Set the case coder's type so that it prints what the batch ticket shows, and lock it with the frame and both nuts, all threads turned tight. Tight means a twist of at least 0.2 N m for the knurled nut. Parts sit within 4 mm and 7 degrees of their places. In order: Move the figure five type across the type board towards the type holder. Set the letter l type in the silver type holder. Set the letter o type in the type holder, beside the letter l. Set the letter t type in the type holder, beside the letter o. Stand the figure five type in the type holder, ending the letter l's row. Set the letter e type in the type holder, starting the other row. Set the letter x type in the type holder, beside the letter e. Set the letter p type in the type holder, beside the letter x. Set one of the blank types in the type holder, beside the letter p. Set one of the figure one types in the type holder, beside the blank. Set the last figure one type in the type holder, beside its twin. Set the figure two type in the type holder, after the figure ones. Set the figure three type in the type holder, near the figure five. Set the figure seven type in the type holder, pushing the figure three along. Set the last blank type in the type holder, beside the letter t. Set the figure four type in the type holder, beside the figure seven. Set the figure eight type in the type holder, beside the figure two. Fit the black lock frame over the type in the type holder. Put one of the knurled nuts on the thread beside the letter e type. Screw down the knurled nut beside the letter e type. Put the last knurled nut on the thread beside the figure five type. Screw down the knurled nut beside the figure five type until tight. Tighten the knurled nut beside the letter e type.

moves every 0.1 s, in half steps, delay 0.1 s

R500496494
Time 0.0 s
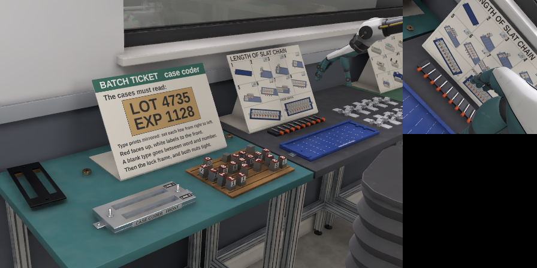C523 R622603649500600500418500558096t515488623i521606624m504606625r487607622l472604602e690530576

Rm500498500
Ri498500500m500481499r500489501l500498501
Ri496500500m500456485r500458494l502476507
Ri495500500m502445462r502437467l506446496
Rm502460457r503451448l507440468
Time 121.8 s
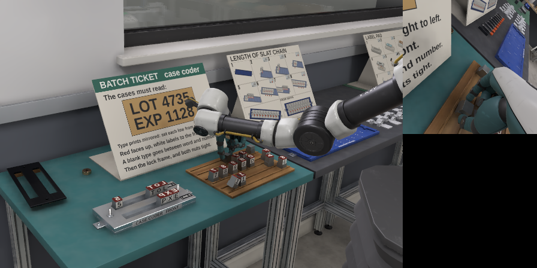C523 R526647578500600500565500576010t515530625i515565626m506543574r490540566l478539559e574597508

Rt500505500i500494500
Rt501505498i501495498
Rt501513496i502488496m500500498r500501498l501500498
Rt502520493i503482493m500500497r500500497
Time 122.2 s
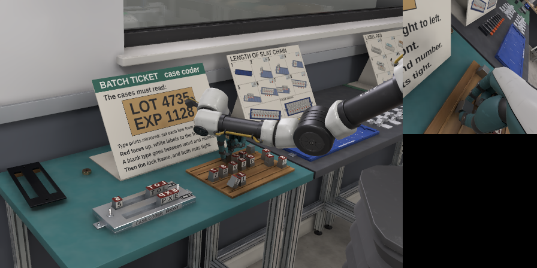C523 R526647578500600500565500576006t515532625i516562626m506544574r490540566l478539559e574597508

Rt502520493i503481493m500500497r500500497l501501497
R502492496t502520493i503480493m500500497r500500497
R502472496m500500497r500500497l500500498
R500448494500498500500m500500497r500500497l500500498
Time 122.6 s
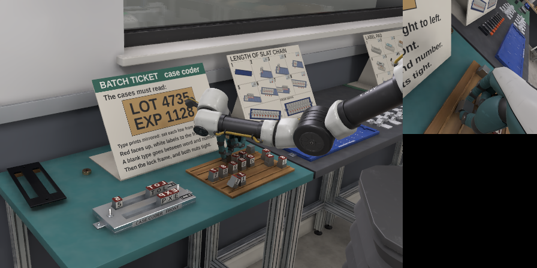C523 R526647577500600500565500576005t515533624i515561625m506544570r490540562l479540556e574597508

R492428482499490502500m500500497r500500497l500500498
R479426463497480501500
R460444436497466501500m500500497r500501497l500501498
R446466412496454500500
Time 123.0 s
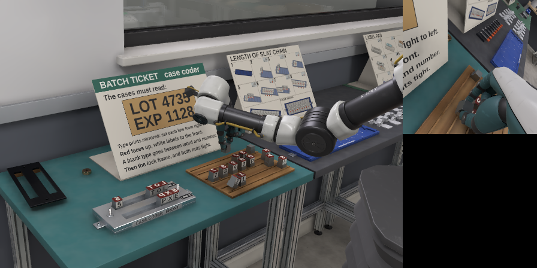C523 R523635573499600499558501581005t515533624i515561626m506544567r490540559l479540554e575599507

R436486398495448502500m500500497l500501498
R435492397495446502500
R434496399495446502500m500501498r500501499l500501499
R436496400495446502500
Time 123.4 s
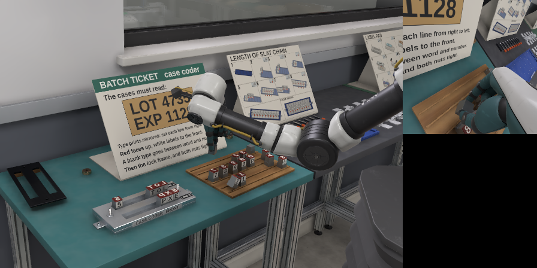C523 R510632554499600496527504596005t515533624i515561626m506544564r490541557l478541551e574604496

R436494400495446502500
R436496400495446502500r499502499
R436496400494448500500
R434496399494448500500
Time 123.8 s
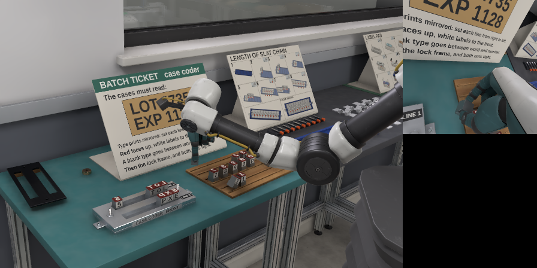C523 R497632535501600492491508599006t515533624i515561626m506545563r490543556l478542551e570606483

R434494399494446500500
R435496401496446500500
R437500402496448500500
R441508408496452500500
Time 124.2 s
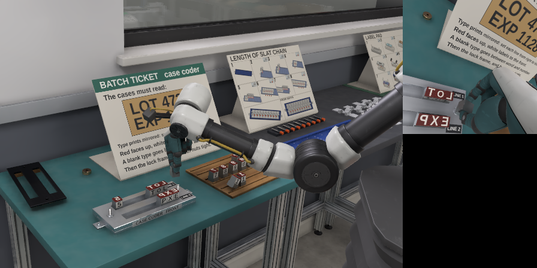C523 R484632516505599490456512589006t515533624i515561626m506545563r490543556l478542551e565603472

R453522426496462498500
R468538446496472498500
R484544470
R496542488499494502500
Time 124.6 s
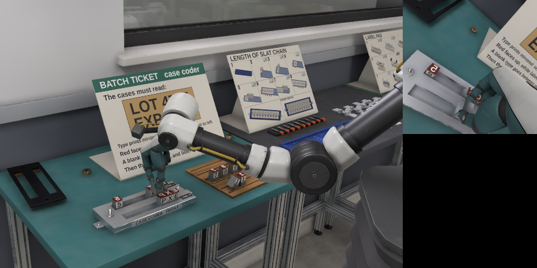C523 R476638503509599489436515576006t515533624i515561626m506545563r490543556l478542551e563602467

R501526498
R503508499
hold
hold
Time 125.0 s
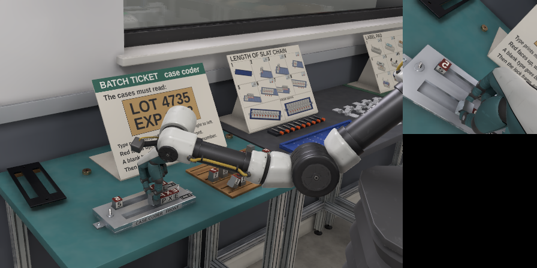C523 R475643502509599489435514575006t515533624i515561626m506545563r490543556l478542551e564603467

R503498499500502500500
R502502501500504500500
R504506502502504501500
R504508502502504501500
